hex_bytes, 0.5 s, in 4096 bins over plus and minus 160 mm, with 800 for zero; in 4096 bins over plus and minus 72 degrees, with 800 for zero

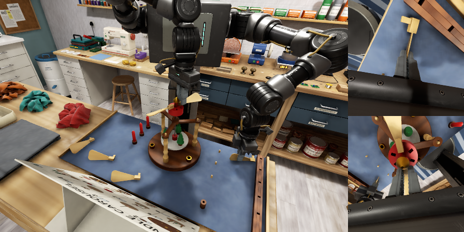R 38 333 555, 0 100 0, -62 0 79, 10. L 287 557 484, 0 100 -1, -4 -1 -100, 1. Camera 587, 2 59 81, 100 -3 0

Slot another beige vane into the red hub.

7FC7E76EA8187DC7F1C637A88046457F87A6884FFF
